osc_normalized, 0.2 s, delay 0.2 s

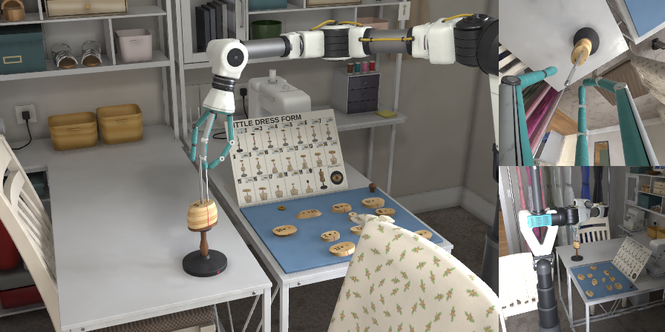R 677 -403 1085, 28 11 -95, -37 93 0, 41, tips 0 -63 199, 8 4 199, -7 4 200. Base. Camera 1037 1018 1698, -29 -87 -39, -95 32 -1

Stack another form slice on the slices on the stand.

[-0.254, -0.084, 0.059, -0.018, 0.031, -0.046, 0.54, 0.000, 0.000, 0.000, 0.000, 0.000, 0.000, 0.000, 0.000, 0.000, 0.000, 0.000, 0.000]
